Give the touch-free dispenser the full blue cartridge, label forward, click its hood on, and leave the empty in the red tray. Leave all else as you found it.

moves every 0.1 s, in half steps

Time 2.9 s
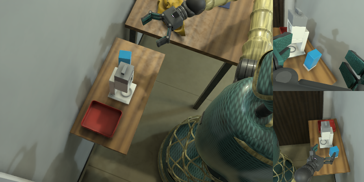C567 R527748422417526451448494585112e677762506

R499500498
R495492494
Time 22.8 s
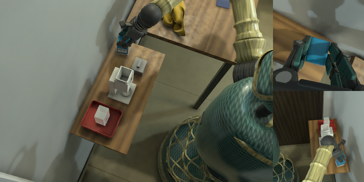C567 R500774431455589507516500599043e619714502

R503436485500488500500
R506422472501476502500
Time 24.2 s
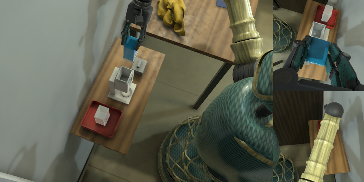C567 R508724396483589458407499536043e605705496

R503486487
R500494496500500500500
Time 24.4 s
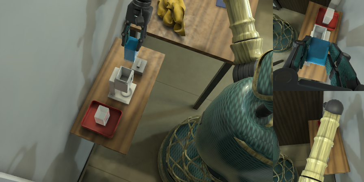C567 R508722394485589457406500535043e604704495

hold
hold
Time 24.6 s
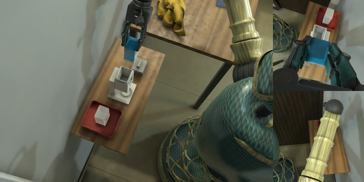C567 R508722394484589457406500535043e604704495

R498498487499500503500
R495496473498500505500
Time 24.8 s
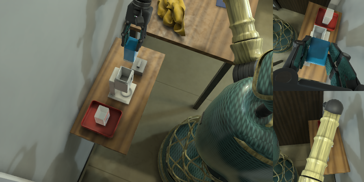C567 R508722394484589457406500535043e603704495

R492496453497500511500
R490496440495500516500
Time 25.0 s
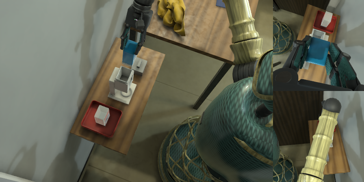C567 R507722389480588456406496535043e602703494

R490502440494500519500
R492510450493498517500
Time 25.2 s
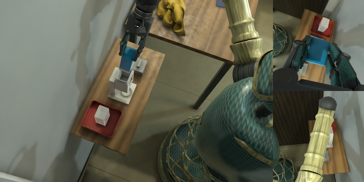C567 R506722383476586455407492535043e600702493

R495518469
R497522486497500504500
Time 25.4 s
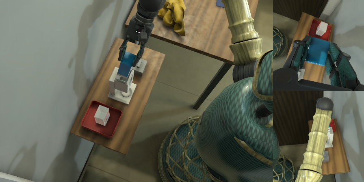C567 R505724378472584453407488534043e600702493

R500518496
R503512501
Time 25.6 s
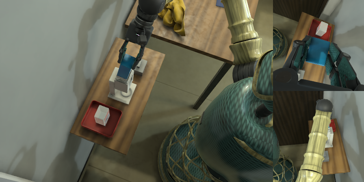C567 R505727378471583453407487535043e600703493

R506506504
R509504504
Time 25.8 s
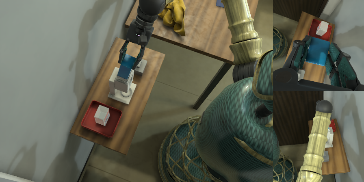C567 R506728378471583453407487535043e600704494

R504504500503500496500
R496510497505500488500
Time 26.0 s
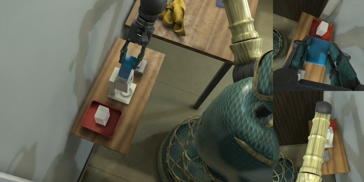C567 R506728378470583452407487535043e601704494

R488516495507500483500
R486516494508500480500
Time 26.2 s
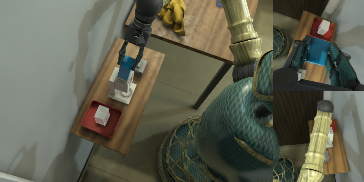C567 R504730377475585454407491534043e597703492

R491510496
hold
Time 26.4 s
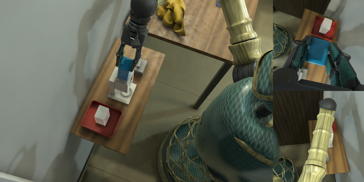C567 R503731377479587456406495534043e594702490

R503498501
hold
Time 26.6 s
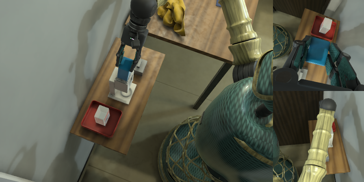C567 R503731377479587455406495535043e594702490

R500500500
R495508498503500492500
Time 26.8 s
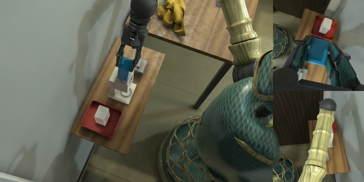C567 R503731377479587456406495535043e594702490

R489522497503500489500
R491536496504500491500
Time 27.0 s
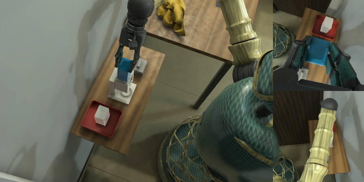C567 R502733377483589457406499534043e592702489

R496542497
R500542500
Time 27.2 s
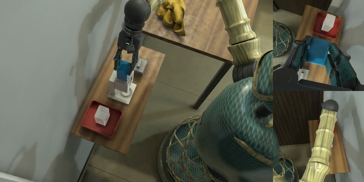C567 R501738376485589458406500534043e590703489

R501538502
R500530500
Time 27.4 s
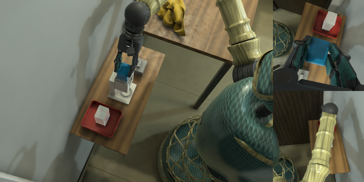C567 R502743377484589457406500534043e590704490

R500524500
R502516499
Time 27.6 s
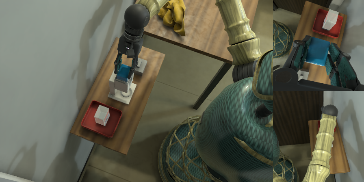C567 R502746377484589457406500534043e590705490

R500508500
R499502498
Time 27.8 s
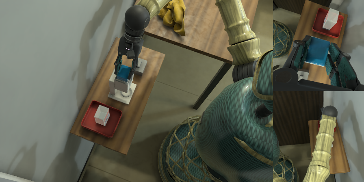C567 R502747377484589457406500534043e590706491

R499502498
hold
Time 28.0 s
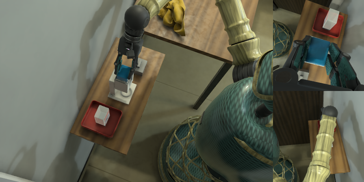C567 R502747377484589457406500534043e590706491

hold
R499500498
R499500498500500500521
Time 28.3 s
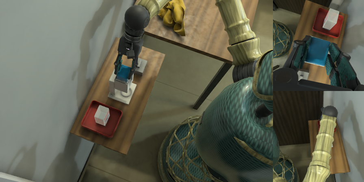C567 R502747377484589457406500534043e590706491

hold
hold
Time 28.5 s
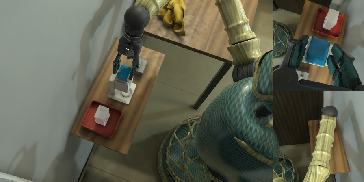C567 R502747377484589457406500534065e590706491

hold
hold
hold
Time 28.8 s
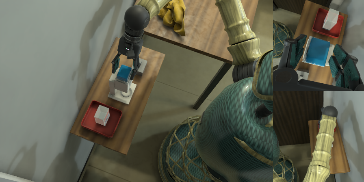C567 R502747377484589457406500534065e590706491

R500484500
R503466501
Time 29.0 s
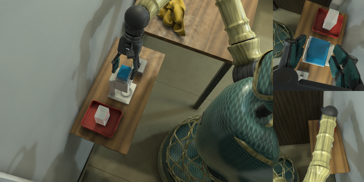C567 R502746377484589457406500534065e590705490

R507456505500502500500
R515458512500506500500
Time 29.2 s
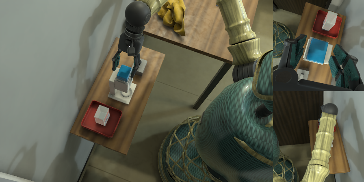C567 R502741377484589457406500535065e591704490

R527472531500520500500
R540488547500536500507
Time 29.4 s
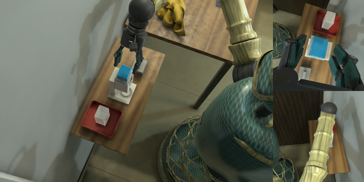C567 R505737380481589459409500541065e596702492

R545508553500552500500
R542526552502564499514e583500523
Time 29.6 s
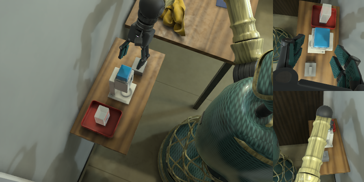C567 R510738386473589463418500558072e606702495

R538540548502568499500e573500516
R534550545500568500507
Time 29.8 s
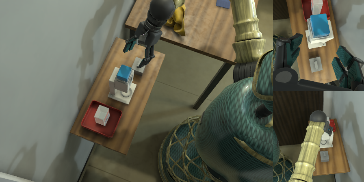C567 R514742392465589471436500577080e614702497

R530554541499566498500
R527558536501566497508
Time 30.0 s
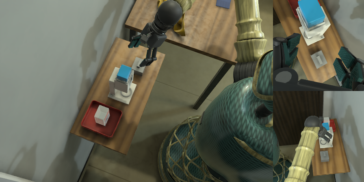C567 R517747395460589478452500588087e620702497

R523564531502568499500
R521566528502568499504
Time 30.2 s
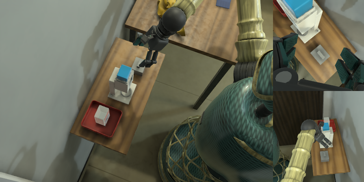C567 R520755400456589491482501598095e623700497

R517568525501568497500e479476486
R514570520501564497500
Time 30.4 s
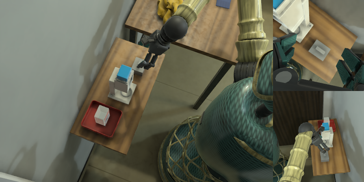C567 R522763403456590502507501600099e621698495

R509570513502550499500
R506564508502534499500
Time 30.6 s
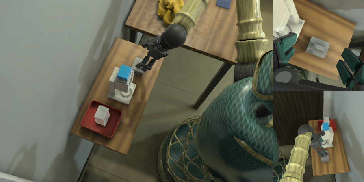C567 R523770405457590511527500596099e617696494

R505550504500518500500
R501532502
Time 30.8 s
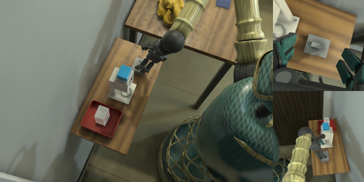C567 R524776406458590515534500594099e614695493

R502514499
R501504497
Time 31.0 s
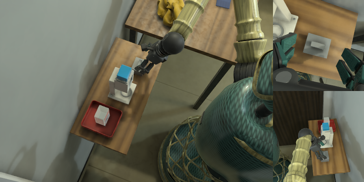C567 R524778406458590515535501594099e613696493

hold
hold
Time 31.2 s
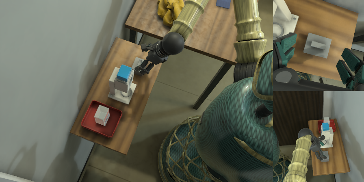C567 R524778406458590515535500594099e613696493

R492514502500500500497
R482530505500500500492
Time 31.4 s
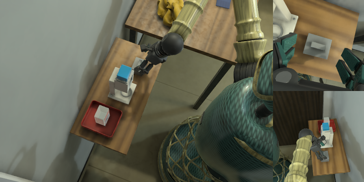C567 R523780406458590515535501594093e612696493

R477550507
R477558507e464526505
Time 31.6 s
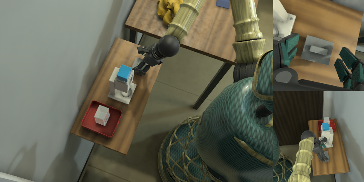C567 R521785407459590515535500594091e609698493

R487550505e471526506
R496538502e481518503
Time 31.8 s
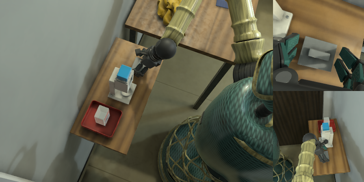C567 R519792407459590515535500594091e605701494

R500522500e489510501
R499510498e494504501
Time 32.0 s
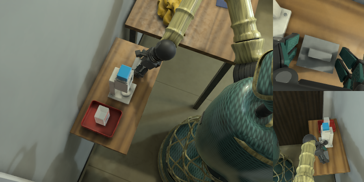C567 R519793407459590515535500594091e604702494

Re497502499
hold
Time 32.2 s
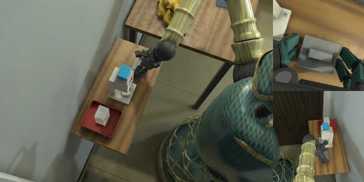C567 R519794407458590515535500594091e604702494

R502500499
hold
R500500500502500499463
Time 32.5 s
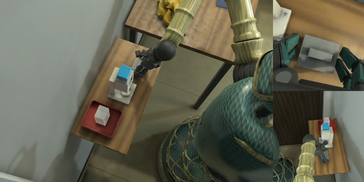C567 R519794407458590515535500594091e604702494

hold
R499500498500500500500
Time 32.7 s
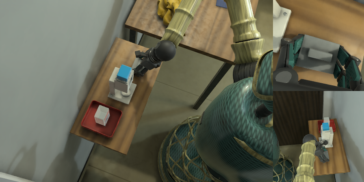C567 R519794407459590515535500594072e604702494

hold
R500500500
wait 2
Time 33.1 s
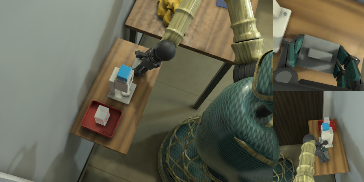C567 R519794407459590515535500594070e604702494

R500480500
R504458498
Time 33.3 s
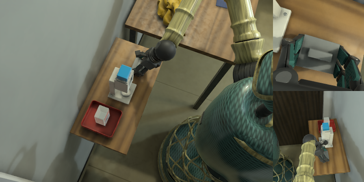C567 R519794407459590515535500594070e605701494

R512432489
R521412480
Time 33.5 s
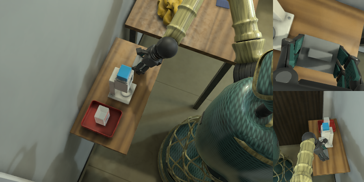C567 R520788407459590515534500594070e608698493

R527400470e535456484
R527398464e528454479
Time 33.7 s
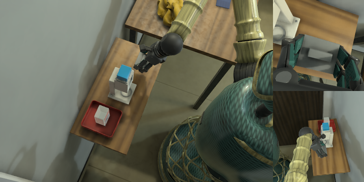C567 R523775404458590515534500594070e612693491

R520402456e519448470
R513402451e509444464
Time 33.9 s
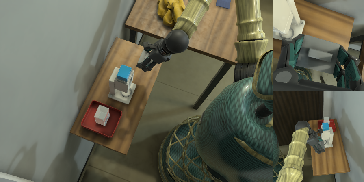C567 R525764399458590515535500594070e614688488

R502404443e495440455
R492410437e483440448
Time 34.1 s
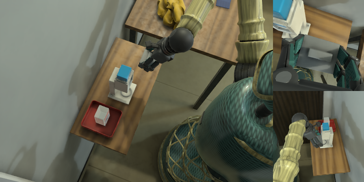C567 R526753394458590515535500594070e614681484

R477420429
R464428426
